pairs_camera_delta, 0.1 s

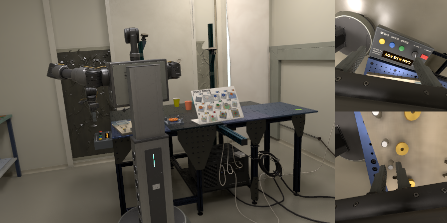R -242 108 2111, 7 98 21, -41 -16 90, 21. L -552 53 2021, 7 98 20, -36 -17 92, 102. Base. Camera 574, -7 -98 -20

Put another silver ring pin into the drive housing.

R: position x=+0 y=+4 z=+1 rotation rx=+0.0 ry=-0.1 rz=+0.1 | L: position x=+0 y=+0 z=+0 | base forward=+0 left=+0 turn_left=+0.0
